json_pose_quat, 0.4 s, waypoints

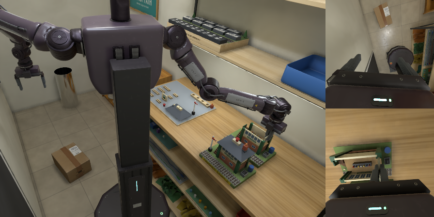R -183 -719 127, 0 -1 -100, -95 -32 1, 4. L 436 461 243, 0 0 -100, 0 -100 0, 110. Base. Camera -838 134 941, 76 -28 -59, -31 -95 5
{"right": {"position": [-0.183, -0.719, 0.127], "rotation": [0.006, 0.812, -0.583, 0.002], "gripper": 0.004}, "left": {"position": [0.436, 0.461, 0.243], "rotation": [0.000, 1.000, 0.000, -0.001], "gripper": 0.110}, "base": [0.000, 0.000, 0.000]}

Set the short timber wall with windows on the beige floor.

{"right": {"position": [-0.183, -0.719, 0.106], "rotation": [0.007, 0.812, -0.583, 0.003], "gripper": 0.000}, "left": {"rotation": [0.000, 1.000, 0.000, 0.000]}}
